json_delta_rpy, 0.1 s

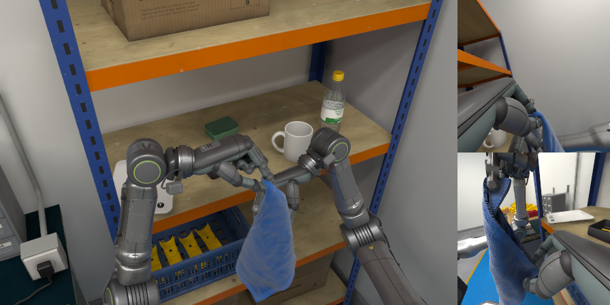R 521 -113 957, -52 45 -73, 58 81 8, 20, tips 18 29 148, 18 83 150, 7 51 88, -12 48 79, -26 46 71. L 498 -76 1136, -37 -62 -70, -9 77 -63, 0, tips 18 -45 149, 20 -62 150, 7 -53 75, -12 -51 66, -26 -50 60. Camera -6 252 1682, 71 -34 -62, -45 -89 -2

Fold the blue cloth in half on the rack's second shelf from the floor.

{"right": {"position": {"x": -1.0, "y": 0.6, "z": 1.1}, "grip": 0.10, "thumb": {"thumb_x": 0.0, "thumb_y": 1.3, "thumb_z": 0.0}, "index": {"index_x": 0.4, "index_y": -1.4, "index_z": 0.0}}}
